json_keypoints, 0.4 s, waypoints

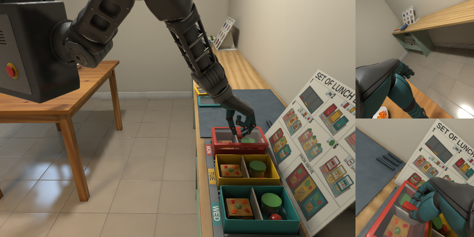R 243 -633 90, 0 0 -100, 46 -89 0, 11, tips 15 37 124, 24 63 125, 6 63 125, -10 42 56. L 380 382 238, 0 0 -100, -100 0 0, 96, tips 15 12 123, 21 -106 124, 4 -106 125, -13 -107 122. Base. Camera -469 -824 495, 77 45 -44, 49 -87 -3
{"right": {"points": [242.6, -633.5, 210.1, 236.0, -619.4, 90.1, 250.1, -647.0, 90.1], "thumb": [14.9, 37.3, 124.3], "index": [24.0, 63.3, 124.8], "middle": [6.5, 63.2, 124.8], "ring": [-10.1, 42.1, 56.0]}, "left": {"points": [380.2, 382.0, 357.6, 322.2, 381.9, 237.6, 438.2, 382.0, 237.6], "thumb": [15.0, 12.0, 123.1], "index": [21.1, -105.7, 124.2], "middle": [4.0, -106.2, 125.3], "ring": [-12.5, -106.9, 121.5]}, "base": [0.0, 0.0, 0.000]}

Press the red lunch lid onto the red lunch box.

{"right": {"points": [244.7, -631.3, 207.3, 239.4, -621.8, 87.4, 248.6, -639.5, 87.2], "thumb": [16.8, 53.7, 118.5], "index": [22.8, 55.8, 122.4], "middle": [6.0, 55.5, 121.5], "ring": [-10.0, 42.1, 55.9]}, "left": {"points": [380.3, 381.9, 357.3, 322.3, 381.8, 237.3, 438.3, 381.9, 237.3]}, "base": [0.1, 0.0, 0.000]}
